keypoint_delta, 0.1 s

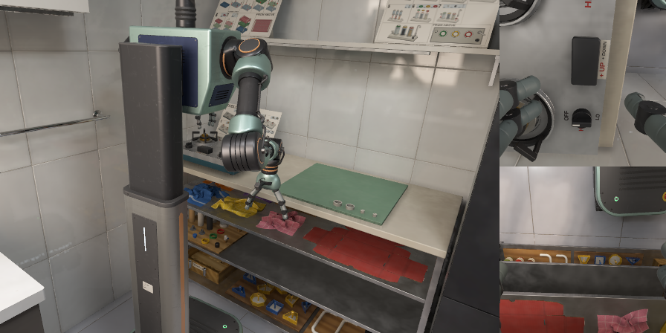R 88 578 1135, 0 100 0, -87 0 49, 126, tips 0 -75 146, 12 74 147, -12 74 147. L -214 440 1818, 0 100 0, -57 0 -82, 72, tips 0 45 146, 12 -44 147, -12 -44 147. Base. Camera 1446, 2 34 94, 100 -5 0

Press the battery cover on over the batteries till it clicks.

done
